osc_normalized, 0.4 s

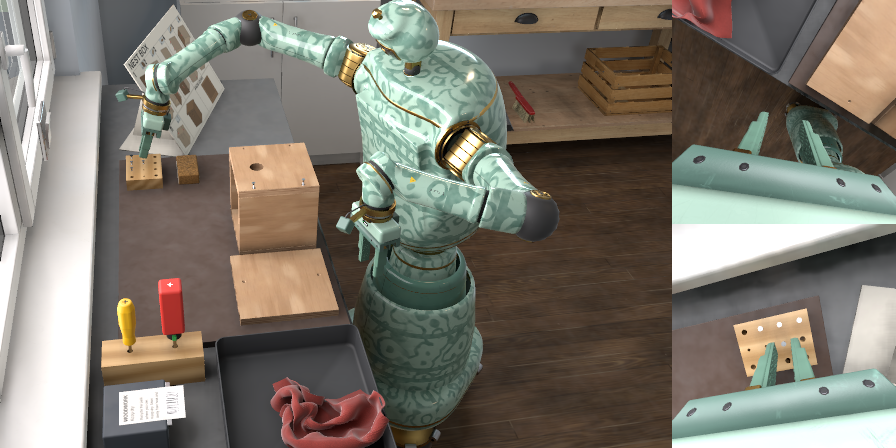R 646 -402 88, 28 -8 -96, -30 -95 -1, 20. L 419 344 186, 0 0 -100, 0 -100 0, 44. Base. Camera 1152 1381 1215, -42 -68 -59, -87 49 6

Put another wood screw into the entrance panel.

[0.010, 0.004, 0.000, 0.000, 0.000, 0.000, 0.63, 0.000, 0.000, 0.000, 0.000, 0.000, 0.000, 0.20, 0.000, 0.000, 0.000]
